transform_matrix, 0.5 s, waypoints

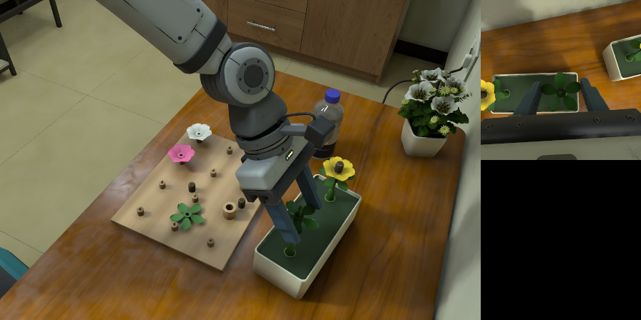R 682 378 150, 52 3 -86, 5 -100 0, 59. Camera 803 25 631, -38 58 -72, 81 58 4
matrix: 0.855 0.054 0.517 0.682 0.044 -0.999 0.031 0.378 0.517 -0.004 -0.856 0.150; gripper: 0.059

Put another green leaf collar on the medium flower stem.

matrix: 0.856 0.056 0.514 0.682 0.049 -0.998 0.028 0.377 0.514 0.002 -0.858 0.152; gripper: 0.067
